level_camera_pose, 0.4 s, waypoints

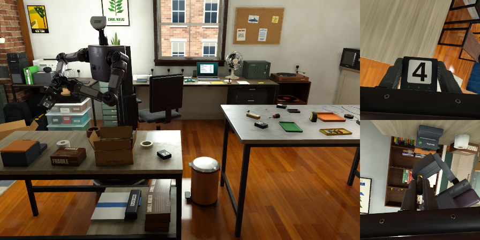R -951 472 1750, 6 32 -95, 97 22 14, 9. L -930 510 1662, -51 73 -45, -70 -66 -27, 54. Base. Camera 710, 0 34 94, 100 -1 0
R262618687506532405597522514009 L267627665449573455430434473054 B500500500

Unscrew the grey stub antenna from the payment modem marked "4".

R262618687507532405571565527024 L267627665449573455430434473044
